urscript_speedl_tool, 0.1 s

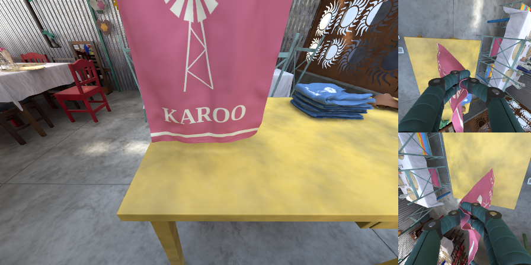R 113 -206 266, -15 85 50, -3 50 -86, 0, tips 0 -5 145, 12 2 147, -12 1 147. L -122 -199 267, 13 86 49, -3 -49 87, 0, tips 0 2 144, 12 2 145, -12 -4 147. Base. Head 0 35. Camera 1059, 0 57 82, 100 0 0

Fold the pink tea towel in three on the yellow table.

speedl(in_tool([0.000, 0.000, 0.000, 0.00, 0.00, 0.00]), a=5) # right
rq_move(255) # right
set_thumb([0.000, 0.000, 0.000]) # right
set_index([0.000, 0.000, 0.000]) # right
set_middle([0.000, 0.000, 0.000]) # right
speedl(in_tool([0.000, 0.000, 0.000, 0.00, 0.00, 0.00]), a=5) # left
rq_move(255) # left
set_thumb([0.000, 0.000, 0.000]) # left
set_index([0.000, 0.000, 0.000]) # left
set_middle([0.000, 0.000, 0.000]) # left
set_base([0.000, 0.000, 0.00])
set_head([0.00, 0.00])
